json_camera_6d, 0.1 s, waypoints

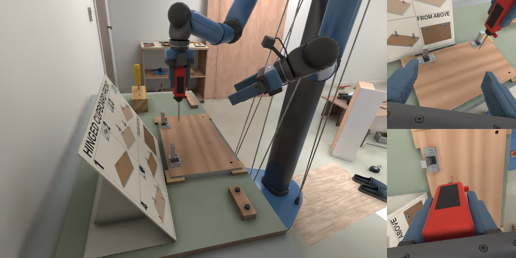R -54 -168 808, -4 86 50, 96 -11 27, 46. L 126 -104 633, -80 35 49, 31 -46 83, 94. Base. Camera 483, 4 -87 -49
{"right": {"position": [-0.054, -0.168, 0.808], "rotation": [-0.286, -0.493, 0.821, 0.957, -0.108, 0.268], "gripper": 0.046}, "left": {"position": [0.126, -0.104, 0.633], "rotation": [-0.511, -0.819, -0.261, 0.308, -0.458, 0.834], "gripper": 0.094}, "base": [0.000, 0.000, 0.000]}

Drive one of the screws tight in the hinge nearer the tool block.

{"right": {"position": [-0.052, -0.168, 0.805], "rotation": [-0.274, -0.498, 0.823, 0.961, -0.100, 0.259], "gripper": 0.036}, "left": {"position": [0.128, -0.103, 0.632], "rotation": [-0.510, -0.823, -0.250, 0.318, -0.450, 0.834], "gripper": 0.094}, "base": [-0.002, -0.007, 0.000]}
